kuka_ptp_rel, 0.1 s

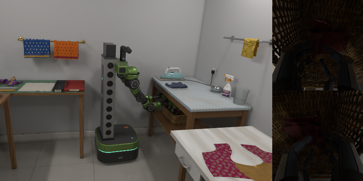R joints -16 34 70 -3 -61 -160, 714 -18 464, 2 18 -98, -100 -1 -2, 30, tips 0 -24 146, 12 23 147, -12 23 147. L joints -14 33 71 -3 -62 -160, 715 46 464, 2 -17 -98, 100 4 1, 30, tips 0 24 146, 12 -23 147, -12 -23 146. Torso joints 192. Base. Camera -484 -2144 1478, 29 91 -30, 96 -29 6

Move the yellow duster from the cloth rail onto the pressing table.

R: PTP_REL {A1 0.07, A2 0.07, A3 -0.24, A4 0.22, A5 0.61, A6 0.03}
R: GRIP(29.2)
L: PTP_REL {A1 0.25, A2 -0.16, A3 0.16, A4 0.78, A5 0.45, A6 -0.73}
L: GRIP(29.8)
